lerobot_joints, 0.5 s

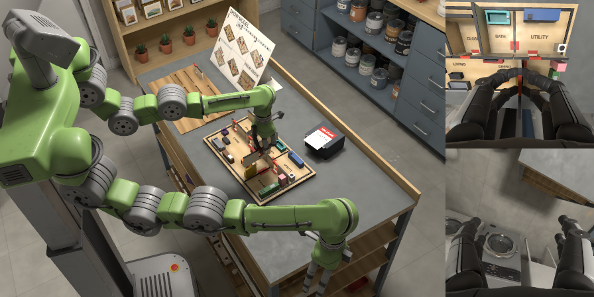R joints 26 53 40 15 129 137 62, 621 -473 297, 0 1 -100, 77 64 1, 126, tips 18 -74 147, 18 74 147, -18 74 147, -18 -74 147. L joints -6 26 62 2 35 -110 150, 626 134 147, 0 1 -100, 31 -95 -1, 0, tips 19 8 146, 18 -8 146, -18 -8 146, -18 9 146. Torso joints 788. Base. Camera 340 -952 1353, 8 68 -73, 97 -22 -10
{"right_j1.pos": 26.4, "right_j2.pos": 52.7, "right_j3.pos": 39.7, "right_j4.pos": 14.8, "right_j5.pos": 128.8, "right_j6.pos": 136.6, "right_j7.pos": 62.1, "right_grip.pos": 100, "right_thumb_x.pos": 18.4, "right_thumb_y.pos": -73.8, "right_thumb_z.pos": 146.7, "right_index_x.pos": 18.4, "right_index_y.pos": 73.7, "right_index_z.pos": 146.7, "right_middle_x.pos": -18.4, "right_middle_y.pos": 73.7, "right_middle_z.pos": 146.7, "right_ring_x.pos": -18.4, "right_ring_y.pos": -73.7, "right_ring_z.pos": 146.7, "left_j1.pos": -6.0, "left_j2.pos": 26.0, "left_j3.pos": 61.7, "left_j4.pos": 2.4, "left_j5.pos": 35.4, "left_j6.pos": -109.6, "left_j7.pos": 149.6, "left_grip.pos": 0, "left_thumb_x.pos": 18.5, "left_thumb_y.pos": 8.1, "left_thumb_z.pos": 146.1, "left_index_x.pos": 18.4, "left_index_y.pos": -8.3, "left_index_z.pos": 146.0, "left_middle_x.pos": -18.4, "left_middle_y.pos": -7.7, "left_middle_z.pos": 146.3, "left_ring_x.pos": -18.4, "left_ring_y.pos": 8.8, "left_ring_z.pos": 146.2, "t1.pos": 788.4, "forward.pos": 0.0, "left.pos": 0.0, "turn_left.pos": 0.0}

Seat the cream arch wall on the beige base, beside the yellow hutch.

{"right_j1.pos": 26.5, "right_j2.pos": 52.9, "right_j3.pos": 39.6, "right_j4.pos": 14.8, "right_j5.pos": 128.9, "right_j6.pos": 136.5, "right_j7.pos": 62.1, "right_grip.pos": 100, "right_thumb_x.pos": 18.4, "right_thumb_y.pos": -73.8, "right_thumb_z.pos": 146.7, "right_index_x.pos": 18.4, "right_index_y.pos": 73.6, "right_index_z.pos": 146.7, "right_middle_x.pos": -18.4, "right_middle_y.pos": 73.6, "right_middle_z.pos": 146.7, "right_ring_x.pos": -18.4, "right_ring_y.pos": -73.6, "right_ring_z.pos": 146.7, "left_j1.pos": -6.0, "left_j2.pos": 26.0, "left_j3.pos": 61.8, "left_j4.pos": 2.4, "left_j5.pos": 35.4, "left_j6.pos": -109.7, "left_j7.pos": 149.7, "left_grip.pos": 0, "left_thumb_x.pos": 18.4, "left_thumb_y.pos": -5.0, "left_thumb_z.pos": 140.0, "left_index_x.pos": 18.4, "left_index_y.pos": 9.4, "left_index_z.pos": 137.0, "left_middle_x.pos": -18.4, "left_middle_y.pos": 11.8, "left_middle_z.pos": 136.4, "left_ring_x.pos": -18.4, "left_ring_y.pos": -10.0, "left_ring_z.pos": 136.9, "t1.pos": 788.4, "forward.pos": -9.2, "left.pos": -16.1, "turn_left.pos": 0.0}
